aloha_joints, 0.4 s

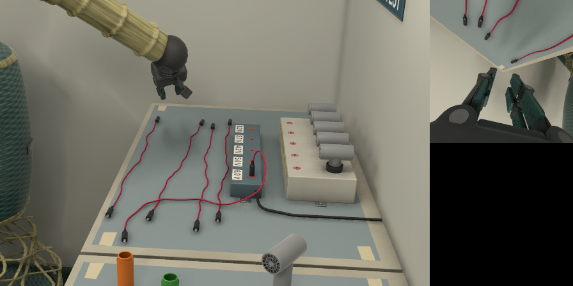R joints 164 24 19 120 36 -48 56, 588 -25 140, -4 81 -58, -94 -23 -26, 31. Torso joints 318. Camera 644 -1654 627, 4 93 -37, 100 -3 3
[2.856, 0.427, 0.331, 2.088, 0.622, -0.834, 0.984, 0.27, 0.318]

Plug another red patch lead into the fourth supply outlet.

[2.700, 0.554, 0.518, 2.249, 0.938, -0.536, 0.899, 0.27, 0.318]
